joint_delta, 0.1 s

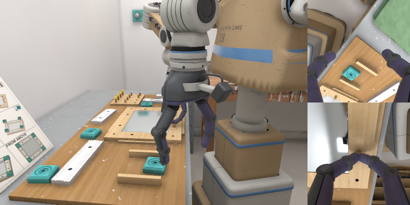R joints 93 -4 -111 104 -69 -3 35, 278 -48 59, 0 0 -100, -96 29 0, 0, tips 0 -6 145, 0 6 146. L joints 118 50 -120 114 -75 12 -6, 356 349 170, 0 0 -100, 91 41 0, 80, tips 0 48 146, 0 -48 146. Torso joints 524. Base. Camera 465 691 374, -14 -94 -30, -99 16 -3

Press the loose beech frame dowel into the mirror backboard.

R494498494494503495496500t500510495i500485493 L500500500499500501499501t500500500i500500500
